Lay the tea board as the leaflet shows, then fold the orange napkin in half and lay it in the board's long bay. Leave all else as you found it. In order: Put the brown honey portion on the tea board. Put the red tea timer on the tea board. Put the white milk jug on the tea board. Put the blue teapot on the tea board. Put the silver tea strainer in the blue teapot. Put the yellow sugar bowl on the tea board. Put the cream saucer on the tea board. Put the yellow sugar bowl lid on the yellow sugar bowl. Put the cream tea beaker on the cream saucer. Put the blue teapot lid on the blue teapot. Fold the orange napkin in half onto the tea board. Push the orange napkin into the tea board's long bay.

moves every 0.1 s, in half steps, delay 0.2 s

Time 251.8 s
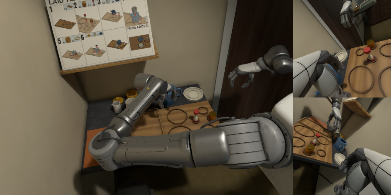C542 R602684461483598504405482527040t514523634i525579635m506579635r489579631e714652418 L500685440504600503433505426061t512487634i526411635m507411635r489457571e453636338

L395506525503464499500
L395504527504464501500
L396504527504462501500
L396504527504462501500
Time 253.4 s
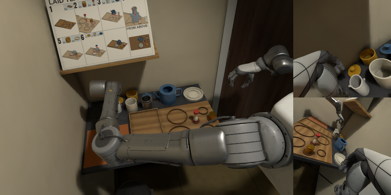C542 R602684461483598504405483527040t514523634i525579635m506579635r489579631e714652418 L427689460498599512515512402061t512487634i526411635m507411635r489457571e455639344

hold
hold
L506496500
hold
hold
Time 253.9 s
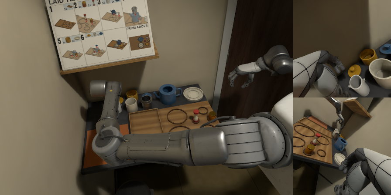C542 R602684461483598504405483527040t514523634i525579635m506579635r489579631e714652418 L427689460498599512515513402061t512487634i526411635m507411635r489457571e455639344

L503498499
hold
L504498499
L517504499
L529514501
L529530501
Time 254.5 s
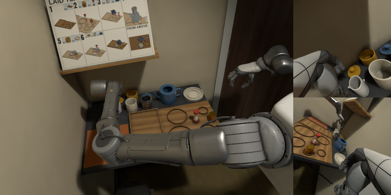C542 R602684461483598504405483527040t514523634i525579635m506579635r489579631e714652418 L429690460498599512515513402061t512487634i526411635m507411635r489457571e456640344

L521544500
L511544499
L505536497t500497500i500502500m500501500
L501526496t501495500i500505500m500505500
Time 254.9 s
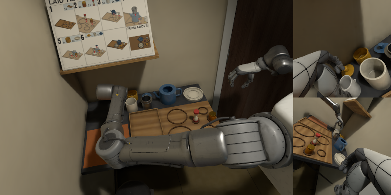C542 R602684461483598504405483527040t514523634i525579635m506579635r489579631e714652418 L433698461498599512514512402061t512487634i526411635m507411635r489457571e458645344

L503516497
L503506499t500496500i500501500m500501500
Lt500500499i500501500m500501500
Lt500498500i500502500m500502500
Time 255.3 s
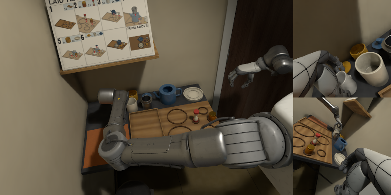C542 R602684461483598504405483527040t514523634i525579635m506579635r489579631e714652418 L433703461498599512514513402052t513483634i526415635m507415635r489457571e459647344

Lt500493499i499505499m500505499r500499498
Lt500498500i500502500m500502500r500499500
Lt501497500i500504500m500504500
Lt500498501i500504501m500504501r500500501
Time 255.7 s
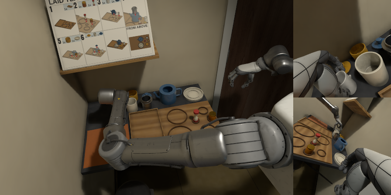C542 R602684461483598504405483527040t514523634i525579635m506579635r489579631e714652418 L433703461498599512514513402044t514478634i525418635m507418635r489456570e459647344

hold
Lt501496500i500505500m500501500
Lt500501500i500506500
Lt500498500i500501500m500502500
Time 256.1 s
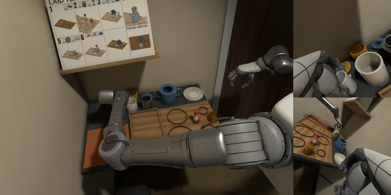C542 R602684461483598504405483527040t514523634i525579635m506579635r489579631e714652418 L433703461498599512514513402040t514477634i526423636m507420636r489456571e459647344

Lt501493499i500502499m500504499r500500499
Lt501487498i499504499m500506499r500500497
Lt501488498
Lt501488498i499506499m500506498r500500497
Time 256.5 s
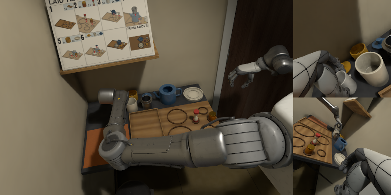C542 R602684461483598504405483527040t514523634i525579635m506579635r489579631e714652418 L433703461498599512514513402038t514477634i526423635m507421636r489456570e459647344

Lt501489498r500500497
Lt501488498m500507498r500500497
Lt501488498r500499497
Lt501488498r500499497
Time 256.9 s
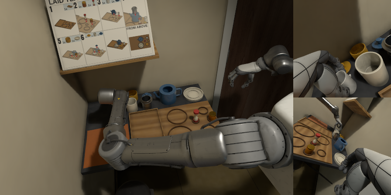C542 R602684461483598504405483527040t514523634i525579635m506579635r489579631e714652418 L433703461498599512515513402038t514476634i525424636m507421635r489456566e459647344

Lt501487497r500499497
Lt501487497r500499497
L501498496t501487497
Lt501487497i499507498r500499498
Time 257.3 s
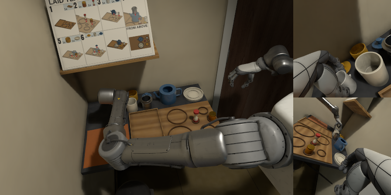C542 R602684461483598504405483527040t514523634i525579635m506579635r489579631e714652418 L433703461498599512515513402037t514476634i526424636m507421635r489455562e459647344

Lt501487497
Lt501486497m499507498r500499499
Lt501486497
L503490499t501485497m500508498
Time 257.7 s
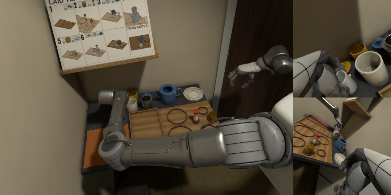C542 R602684461483598504405483527040t514523634i525579635m506579635r489579631e714652418 L433703460498599512514513402037t514476634i525424635m507421635r489454560e458647344

L503472499t501485497
L503448499t501485497
L503422499t501485497e485460499
L508410496t501485497
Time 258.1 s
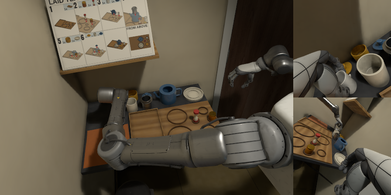C542 R602684461483598504405483527040t514523634i525579635m506579635r489579631e714652418 L433697461498599513515513402037t514476634i525424635m507422635r489453560e457645344

L523414495t501485497
L544434493t501485497
L568460491t501485497
L590482489t501485497
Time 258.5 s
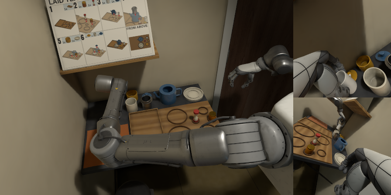C542 R602684461483598504405483527040t514523634i525579635m506579635r489579631e714652417 L437680460498599513515513402037t514476634i525424635m507422635r489453560e454637341

L603496487t501485497
L608504485t501485497
L608504485t501485497
L608504485t501485497
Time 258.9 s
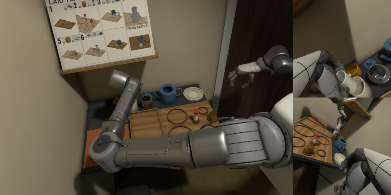C542 R602684461483598504405483527040t514523634i525579635m506579635r489579631e714652418 L458679458498599513515513402037t514476634i525424635m507422635r489453560e455641338

L607504487500502500500t501485497
L609506487t500485497
L609506487t500485497
L607504487t500485497e522532530
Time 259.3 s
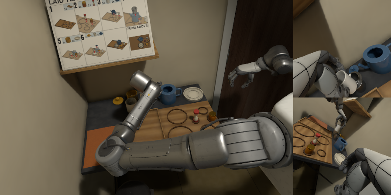C542 R602684461483598504405483527040t514523634i525579635m506579635r489579631e714652418 L482680455497599513514513402037t514476634i525424635m507422635r489453560e458648340

L608504485t500485497
L606504484t500485497
L607504487499502497500t500485497
L607504487t500485497
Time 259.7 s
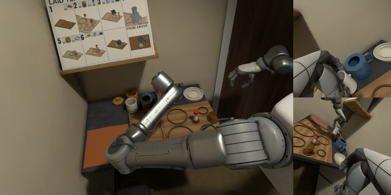C542 R602684461483598504405483527040t514523634i525579635m506579635r489579631e714652418 L505682452497599513514513402037t514476634i525424635m507422635r489453560e464656347

L606504484500502500500t500485497
L608504485t500485497
L607504487t500485497e556530554
L606508486t500485497e557528552
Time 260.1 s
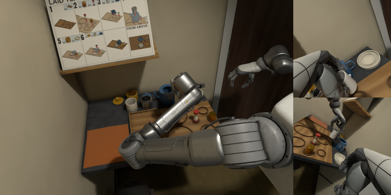C542 R602684461483598504405483527040t514523634i525579635m506579635r489579631e714652418 L528683449498599513513513402037t514476634i525424635m507422635r489453560e474665356

L599512486t500485497
L586524488498502499500t500485497
L562542491t500485497
L539550491t500485497
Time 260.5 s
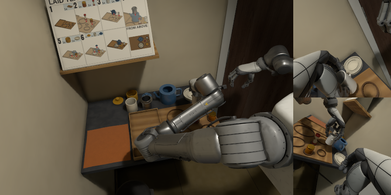C542 R602684461483598504405483527040t514523634i525579635m506579635r489579631e714652418 L550686447498599513513513402037t514476634i525424635m507422635r489453560e487672366

L516542495t500485497
L503526497t500485497
L499510497t500485497
Lt500485497
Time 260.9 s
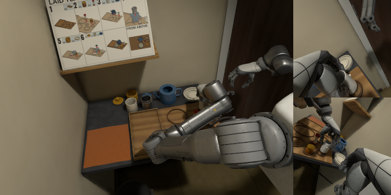C542 R602684461483598504405482527040t514523634i525579635m506579635r489579631e714652418 L555695446498599512513513402037t514476634i525424635m507422635r489453560e492677364

Lt500485497
Lt500485497
Lt500485497
Lt500485497
L497498497t500485497
Lt500485497
Lt500485497
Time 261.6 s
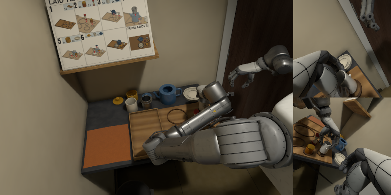C542 R602684461483598504405482527040t514523634i525579635m506579635r489579631e714652418 L555696446498599512512513402037t514476634i525424635m507422635r489453560e491677364

L499498496t500485497
Lt500485497
Lt500485497
L501502496t500485497i500506499
